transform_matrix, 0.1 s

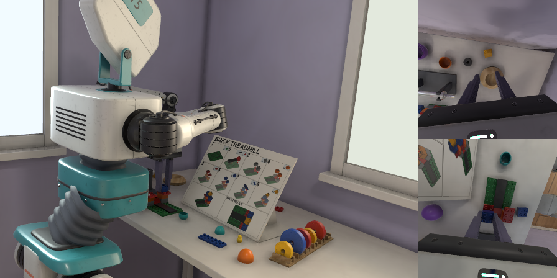R 398 149 67, 0 0 -100, -100 5 0, 31. L 600 382 113, 0 0 -100, 97 22 0, 46. Base. Camera -641 -1097 584, 70 69 -19, 71 -70 7
right matrix: -0.046 -0.999 0.001 0.398 -0.999 0.046 -0.001 0.149 0.001 -0.001 -1.000 0.067; gripper: 0.031
left matrix: -0.224 0.975 0.000 0.600 0.975 0.224 0.002 0.382 0.001 0.001 -1.000 0.113; gripper: 0.046
base: 0.000 0.000 0.000

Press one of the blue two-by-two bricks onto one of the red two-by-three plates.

right matrix: -0.046 -0.999 0.001 0.398 -0.999 0.046 -0.002 0.148 0.002 -0.001 -1.000 0.067; gripper: 0.041
left matrix: -0.224 0.975 0.000 0.600 0.975 0.224 0.002 0.382 0.001 0.001 -1.000 0.114
